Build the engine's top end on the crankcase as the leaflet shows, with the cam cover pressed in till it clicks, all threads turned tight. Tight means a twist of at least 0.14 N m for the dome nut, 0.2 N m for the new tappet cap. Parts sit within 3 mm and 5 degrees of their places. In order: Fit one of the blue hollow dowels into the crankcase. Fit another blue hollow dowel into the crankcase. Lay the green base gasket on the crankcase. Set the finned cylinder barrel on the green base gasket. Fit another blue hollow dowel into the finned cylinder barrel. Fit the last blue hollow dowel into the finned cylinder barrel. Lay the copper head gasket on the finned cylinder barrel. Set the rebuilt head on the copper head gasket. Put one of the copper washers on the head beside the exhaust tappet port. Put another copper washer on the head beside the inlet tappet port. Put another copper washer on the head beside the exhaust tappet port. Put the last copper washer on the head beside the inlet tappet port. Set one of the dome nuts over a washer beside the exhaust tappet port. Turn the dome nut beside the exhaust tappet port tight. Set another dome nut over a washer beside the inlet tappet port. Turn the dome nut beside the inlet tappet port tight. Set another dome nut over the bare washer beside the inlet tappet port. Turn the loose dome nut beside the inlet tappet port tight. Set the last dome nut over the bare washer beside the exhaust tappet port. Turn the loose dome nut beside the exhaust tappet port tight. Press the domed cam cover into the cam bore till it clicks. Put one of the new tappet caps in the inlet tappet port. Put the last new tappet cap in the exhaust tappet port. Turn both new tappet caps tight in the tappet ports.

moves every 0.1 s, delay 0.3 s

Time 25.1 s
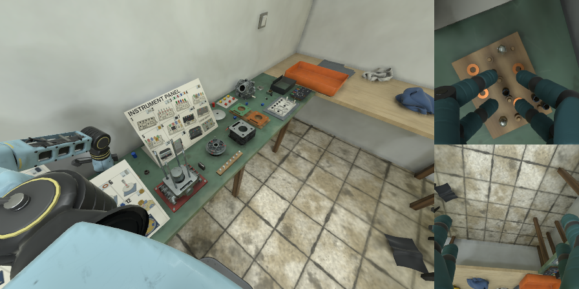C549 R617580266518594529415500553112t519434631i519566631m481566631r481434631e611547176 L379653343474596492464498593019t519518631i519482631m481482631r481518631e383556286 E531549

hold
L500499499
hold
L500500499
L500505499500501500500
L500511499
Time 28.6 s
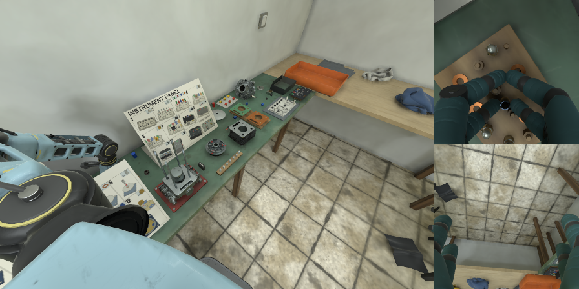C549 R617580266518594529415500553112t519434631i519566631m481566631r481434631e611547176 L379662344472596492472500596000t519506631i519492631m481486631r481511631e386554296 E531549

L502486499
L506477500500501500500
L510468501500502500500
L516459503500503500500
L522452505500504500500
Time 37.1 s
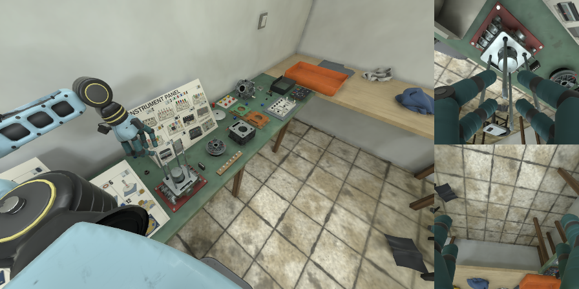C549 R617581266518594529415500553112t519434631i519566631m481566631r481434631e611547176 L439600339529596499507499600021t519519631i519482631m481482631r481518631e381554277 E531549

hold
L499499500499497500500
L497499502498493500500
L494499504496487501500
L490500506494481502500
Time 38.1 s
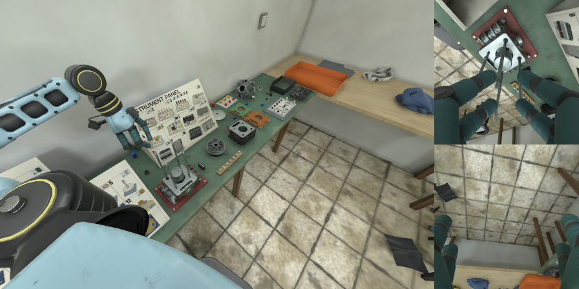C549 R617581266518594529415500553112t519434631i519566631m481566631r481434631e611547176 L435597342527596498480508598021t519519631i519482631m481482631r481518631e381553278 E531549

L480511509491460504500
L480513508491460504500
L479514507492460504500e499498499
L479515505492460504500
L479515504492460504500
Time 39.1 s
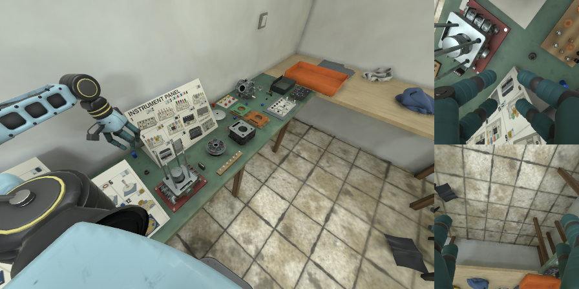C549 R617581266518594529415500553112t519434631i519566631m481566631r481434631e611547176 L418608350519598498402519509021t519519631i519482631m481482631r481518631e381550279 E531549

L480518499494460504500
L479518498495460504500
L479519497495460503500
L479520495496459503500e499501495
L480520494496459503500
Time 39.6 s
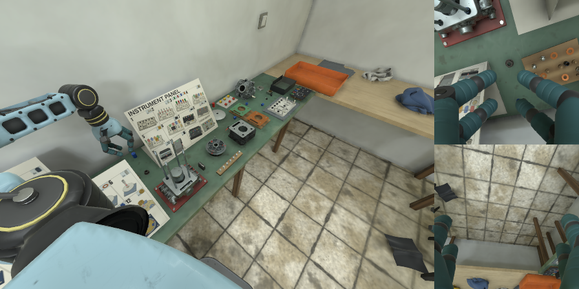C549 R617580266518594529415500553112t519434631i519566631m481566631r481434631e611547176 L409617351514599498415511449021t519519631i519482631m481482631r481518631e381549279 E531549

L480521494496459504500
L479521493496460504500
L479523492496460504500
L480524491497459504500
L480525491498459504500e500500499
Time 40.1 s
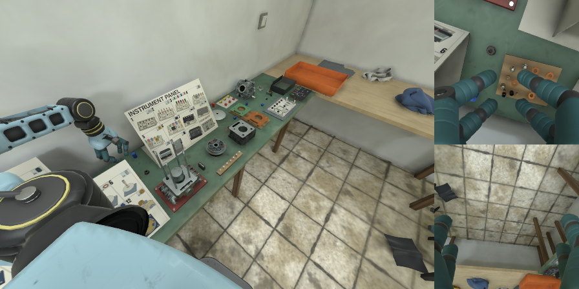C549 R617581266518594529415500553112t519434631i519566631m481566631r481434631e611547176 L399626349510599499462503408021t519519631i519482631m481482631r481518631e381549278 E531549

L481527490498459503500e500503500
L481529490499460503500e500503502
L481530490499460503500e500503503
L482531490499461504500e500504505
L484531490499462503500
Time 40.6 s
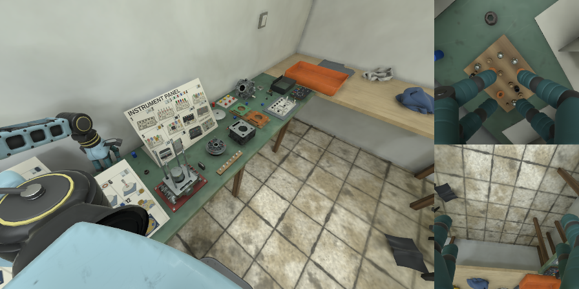C549 R617580266518594529415500553112t519434631i519566631m481566631r481434631e611547176 L390637345506600499524497403021t519519631i519482631m481482631r481518631e381548278 E531549

L486527491500467503500
L489522492500472502500
L492516494501480502500
L494511496501487502500
L497506497500493501500
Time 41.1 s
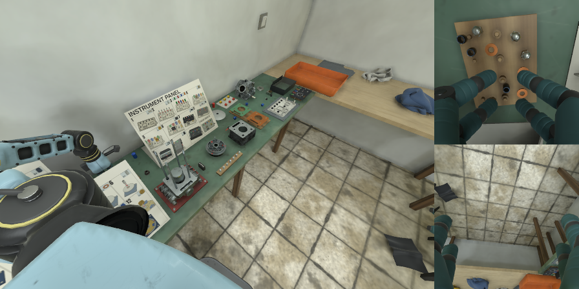C549 R617581266518594529415500553112t519434631i519566631m481566631r481434631e611547176 L383652342502600499573498432021t519519631i519482631m481482631r481518631e381551280 E531549

hold
hold
hold
L500505500
L501510500501500501500
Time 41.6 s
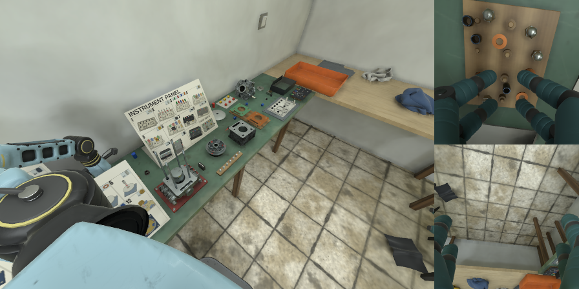C549 R617581266518594529415500553112t519434631i519566631m481566631r481434631e611547176 L381656340500600499583499445021t519519631i519482631m481482631r481518631e382552282 E531549

L501516500
L501518500
L500516500
L500511500
L500505499
hold
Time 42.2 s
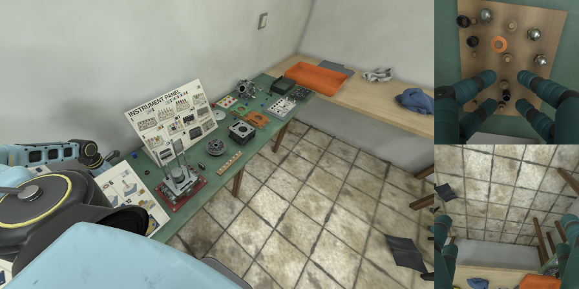C549 R617581266518594529415500553112t519434631i519566631m481566631r481434631e611547176 L381661341500600500583500445021t519519631i519482631m481482631r481518631e383553286 E531549

hold
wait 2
Lt500496500i500504500m500505500r500495500
hold
Li500504500r500495500
Lt500496500i500504500m500505500r500495500
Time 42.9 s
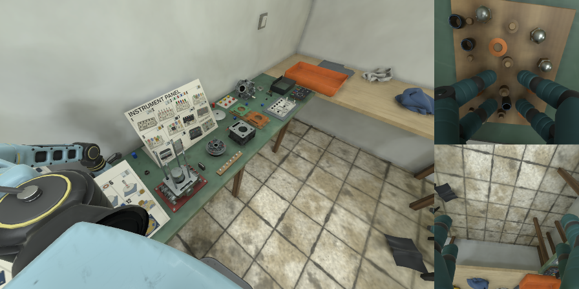C549 R617581266518594529415500553112t519434631i519566631m481566631r481434631e611547176 L381664341499600500583500445021t519519631i519482631m481482631r481518631e383554288 E531549

Lt500496500i500504500m500505500r500495500
Li500504500r500495500
Lt500496501i500504501m500499500r500500499
Lt500496500i500504500r500500499
Lt500496500i500505500
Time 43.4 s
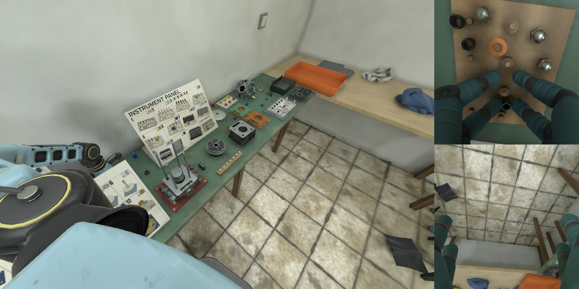C549 R617581266518594529415500553112t519434631i519566631m481566631r481434631e611547176 L381664341499600500583500445010t519513631i519487631m481487631r481513632e383554288 E531549

Lt500495500i500505500
Lt500498500i500503499m500505499r500496499
Lt500496498i500506497m500510497r500491497
L500499499i500507496m500510496
L500497499t500499499i500503498m500505498r500495498
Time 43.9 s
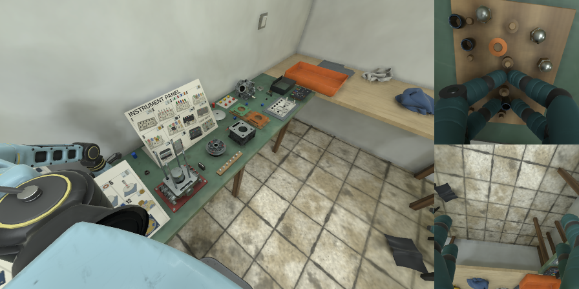C549 R617581266518594529415500553112t519434631i519566631m481566631r481434631e611547176 L381664341499600500583500445000t519507631i519493631m481486631r481513631e383554288 E531549

L501492499
L503486499
L506477501500501500500t500499499
L511467502
L517458504500502500500e496492479
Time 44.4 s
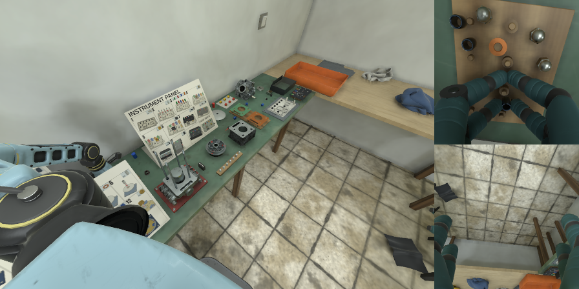C549 R617581266518594529415500553112t519434631i519566631m481566631r481434631e611547176 L381663341499600500583500445000t519507631i519494630m481488631r481512631e383553287 E531549

L524451505e497492480
L532447508500502499500e498491484
L539445510499503499500e499493491
L545446511499503499500e500497499
L549448512499503500500
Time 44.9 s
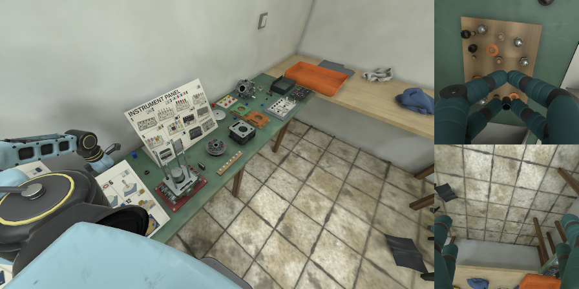C549 R617580266518594529415500553112t519434631i519566631m481566631r481434631e611547176 L387648342499600500582501443000t519507630i519494630m481488631r481512631e381549279 E531549

L552451513499503500500
L555453514500504499500
L557454514500504499500
L558455513499505499500
L559458512499505499500
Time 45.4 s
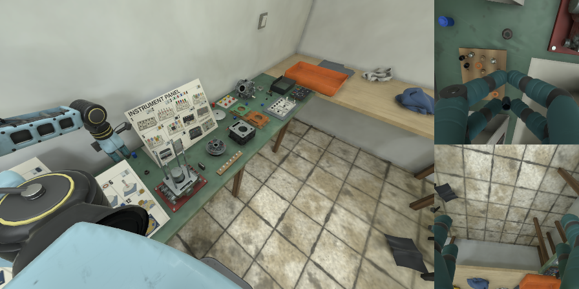C549 R617581266518594529415500553112t519434631i519566631m481566631r481434631e611547176 L406624347499600500580501440000t519507630i519494630m481488631r481512631e381547279 E531549

L561461510499505499500
L560467508500504499500
L560474505500503499500
L555482502500503499500
L547489499
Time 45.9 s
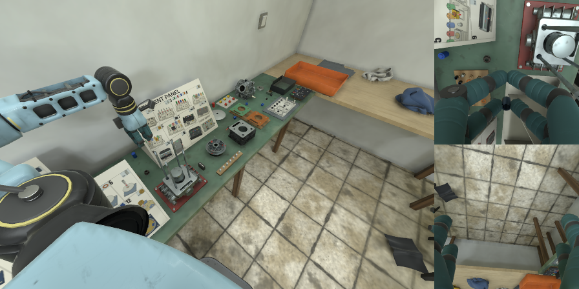C549 R617581266518594529415500553112t519434631i519566631m481566631r481434631e611547176 L432605353500600500575500434000t519507630i519494630m481488631r481512631e385548293 E531549

L536495497501502500500
L526499497
L516501497
hold
hold
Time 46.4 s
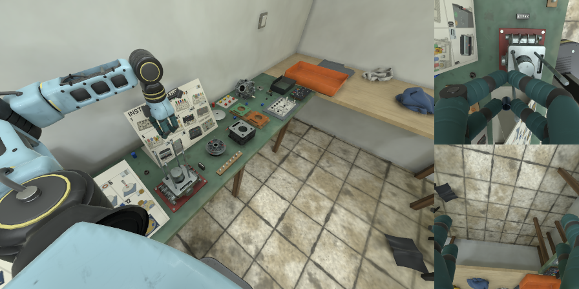C549 R617581266518594529415500553112t519434631i519566631m481566631r481434631e611547175 L455597354500600500573500431000t519507630i519494630m481488631r481512631e393550309 E531549

L500500499
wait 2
L500501500
L501504500
L501508500
L501510500
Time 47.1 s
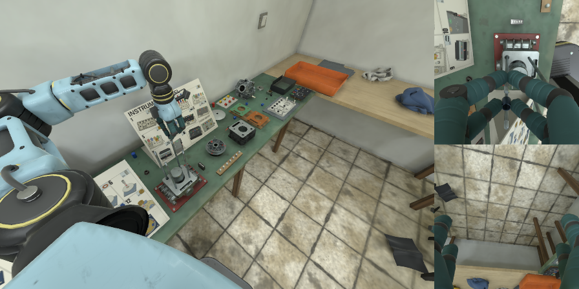C549 R617581266518594529415500553112t519434631i519566631m481566631r481434631e611547175 L459598354500600500572500431000t519507630i519494630m481488631r481512631e396551311 E531549

L501512500
L500513499
L500514499
L499514499
L500514499499500501500
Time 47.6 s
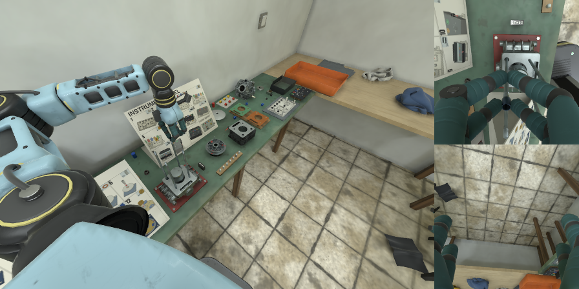C549 R617581266518594529415500553112t519434631i519566631m481566631r481434631e611547175 L460602354500600500572500431000t519507630i519494630m481488631r481512631e396551312 E531549

L500514500497500503500
L501513500493500506500
L501512501490500509500
L502511501488500511500
L502513501488500511500e523504522
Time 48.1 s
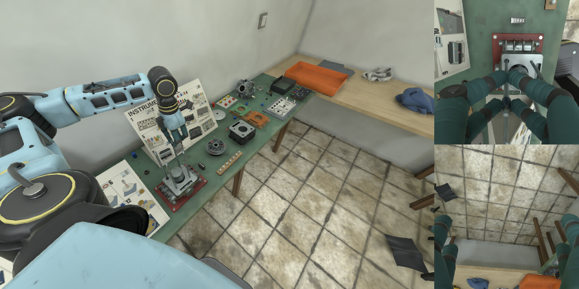C549 R617581266518594529415500553112t519434631i519566631m481566631r481434631e611547176 L460608354498600498572500431000t519507630i519494630m481488631r481512631e397552313 E531549

L501518500490500509500e522506518
L500523500493500507500e518506514
L500531499
L500535499
L500538499
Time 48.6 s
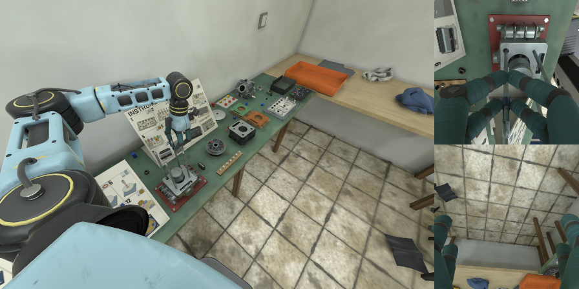C549 R617581266518594529415500553112t519434631i519566631m481566631r481434631e611547175 L460615354483597481572499431000t519507630i519494630m481488631r481512631e406555321 E531549

L500539499
L500540499
L500539498
L499536498
L499532498
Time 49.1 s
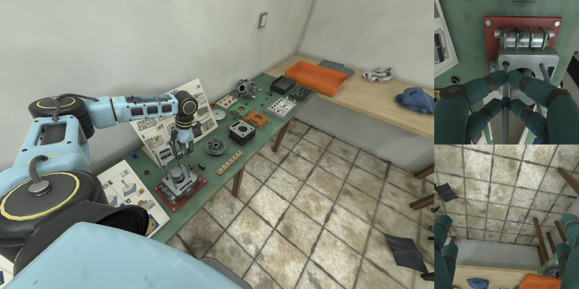C549 R617580266518594529415500553112t519434631i519566631m481566631r481434631e611547175 L460631354480596478572499431000t519507630i519494630m481488631r481511631e410559324 E531549

L499525499
L500518498
L499512498
L499507499
L499503499500500500500
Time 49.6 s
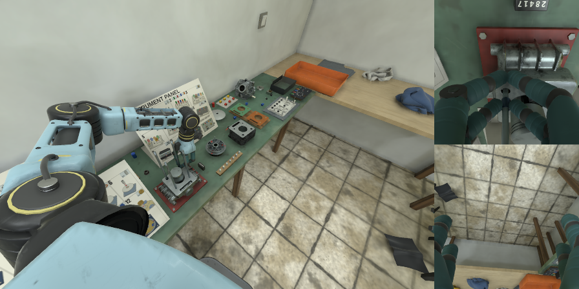C549 R617580266518594529415500553112t519434631i519566631m481566631r481434631e611547175 L460646354480596478572499431000t519507630i519494630m481488631r481511630e413564325 E531549

hold
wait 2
Lt500499500i500501499m500504498r500497499
Lt500504500i500496500m500500499r500501500
Lt500509501i500490501m500496500r500506501
Lt500510501i500489501m500494500r500507501
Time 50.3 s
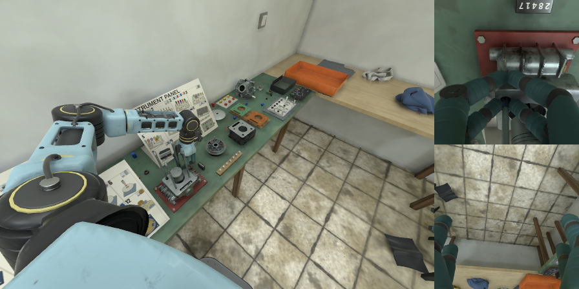C549 R617581266518594529415500553112t519434631i519566631m481566631r481434631e611547175 L460649354480596478572499431000t519507630i519494630m481488631r481510630e414565325 E531549

L500500499r500507501
Lr500504500
hold
hold
L499498499
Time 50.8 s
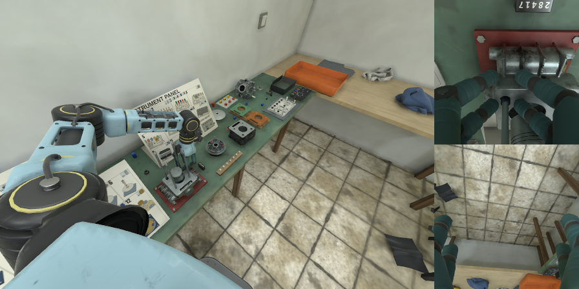C549 R617580266518594529415500553112t519434631i519566631m481566631r481434631e611547175 L460649354480596478572499431019t519517631i519482631m481482631r481517631e414565325 E531549

L500495499r500501500
L500488499
L500478500
L500466500
L499455500
L500447499
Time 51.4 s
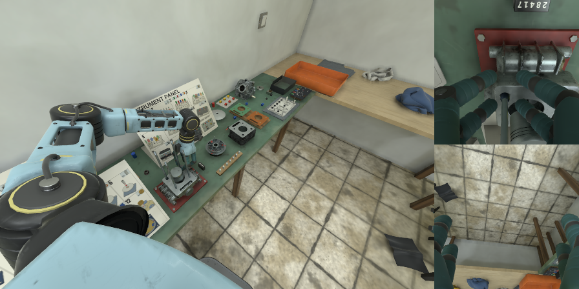C549 R617581266518594529415500553112t519434631i519566631m481566631r481434631e611547175 L460646354480596479572499431019t519518631i519482631m481482631r481518631e413565325 E531549

L499443499e493482498
L499441499
L499441499
L499442499
L500444499
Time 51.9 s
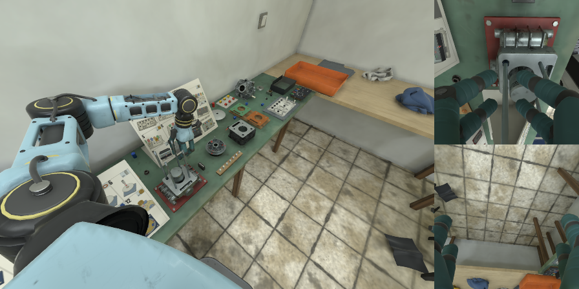C549 R617580266518594529415500553112t519434631i519566631m481566631r481434631e611547175 L460625354481596479572500431019t519518631i519482631m481482631r481518631e409559323 E531549

L499453499
L499464499
L499478499
L500489500
L500496499
